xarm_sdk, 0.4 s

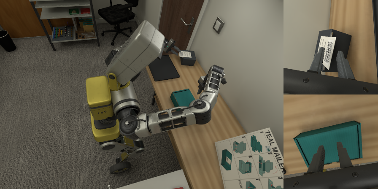R 536 -61 162, 0 0 -100, 2 -100 0, 28. L 621 439 84, 72 -60 -36, -36 12 -92, 28. Base. Camera -23 -491 919, 21 55 -81, 96 -27 7
right.set_servo_cartesian([536.2, -60.7, 162.1, -179.8, 0.1, 0.9])
right.set_gripper_position(214)
left.set_servo_cartesian([620.9, 439.4, 83.8, -111.1, -7.7, -127.1])
left.set_gripper_position(216)
base.move(0.0, 0.0, 0.0)

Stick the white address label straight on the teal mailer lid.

right.set_servo_cartesian([535.9, -60.6, 162.4, -179.8, 0.1, 0.7])
left.set_servo_cartesian([631.7, 435.9, 84.6, -111.0, -7.6, -127.0])
base.move(-0.1, 0.1, 0.0)
